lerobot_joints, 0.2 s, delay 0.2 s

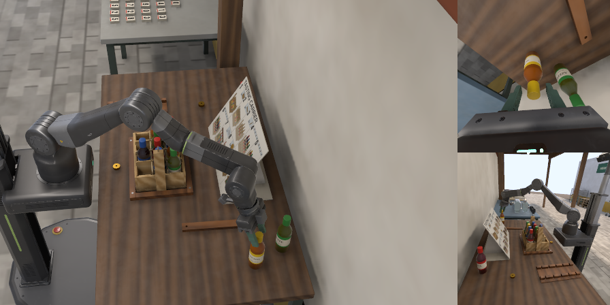R joints 28 65 37 -2 58 6, 722 -435 157, 29 -19 -94, 55 84 0, 50. Torso joints 484. Base. Camera 438 -1366 1500, 13 69 -71, 99 -14 4
{"j1.pos": 28.0, "j2.pos": 65.0, "j3.pos": 37.3, "j4.pos": -2.1, "j5.pos": 57.7, "j6.pos": 5.8, "grip.pos": 45, "t1.pos": 484.3, "forward.pos": 0.0, "left.pos": 0.0, "turn_left.pos": 0.0}

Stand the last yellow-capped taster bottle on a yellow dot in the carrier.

{"j1.pos": 28.1, "j2.pos": 64.9, "j3.pos": 37.4, "j4.pos": -1.9, "j5.pos": 57.5, "j6.pos": 5.8, "grip.pos": 9, "t1.pos": 484.3, "forward.pos": 0.1, "left.pos": 0.0, "turn_left.pos": 0.0}
